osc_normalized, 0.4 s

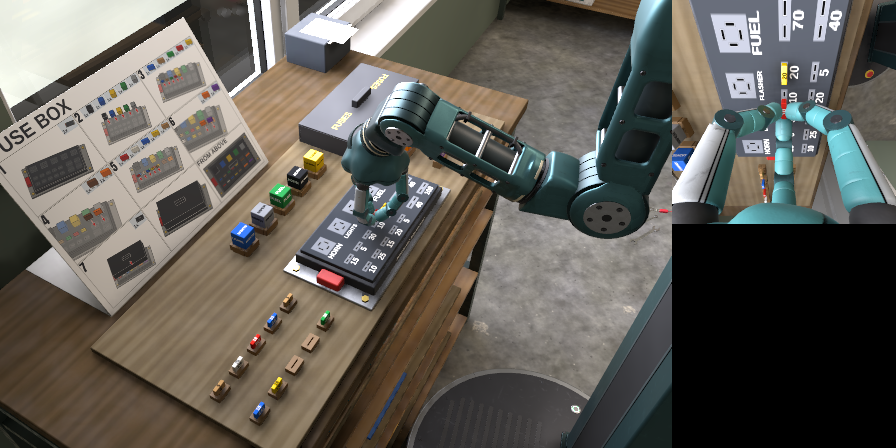R 383 -34 76, 0 1 -100, -77 64 1, 3, tips 0 -10 152, 9 5 152, -8 5 151. Base. Camera 192 638 756, 25 -66 -71, -94 -35 -1

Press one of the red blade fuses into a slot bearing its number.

[0.003, -0.010, -0.010, 0.001, 0.000, -0.007, 1.00, 0.000, 0.010, -0.005, -0.002, -0.010, -0.005, -0.001, 0.002, 0.003, 0.000, 0.000, 0.000]
